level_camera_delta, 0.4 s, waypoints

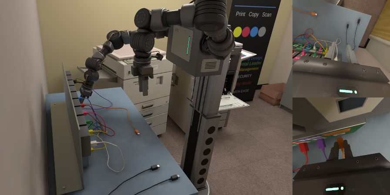R -398 727 1384, -38 91 -15, -37 0 93, 17. L 12 397 904, 8 100 3, 37 0 -93, 32. Base. Camera 789, 3 43 90, 100 -6 0

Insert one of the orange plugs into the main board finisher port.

R481499493499500504483 L500500500 B500500500
